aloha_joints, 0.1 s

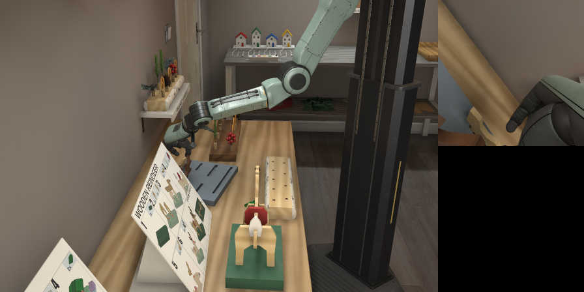R joints 23 22 56 -46 -62 35, 556 -356 81, -39 -31 -87, 63 -78 0, 11, tips 19 35 149, 21 78 150, 8 52 90, -13 48 79. Torso joints 822. Base. Camera 1293 1110 834, -48 -78 -41, -85 53 -2
[0.396, 0.387, 0.981, -0.809, -1.080, 0.608, 0.10, 0.019, 0.035, 0.149, 0.021, 0.078, 0.150, 0.008, 0.052, 0.090, -0.013, 0.048, 0.079, 0.822, 0.000, 0.000, 0.000]

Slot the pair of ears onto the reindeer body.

[0.395, 0.388, 0.981, -0.808, -1.079, 0.609, 0.10, 0.019, 0.035, 0.148, 0.021, 0.078, 0.150, 0.008, 0.053, 0.089, -0.013, 0.048, 0.079, 0.822, 0.000, 0.000, 0.000]
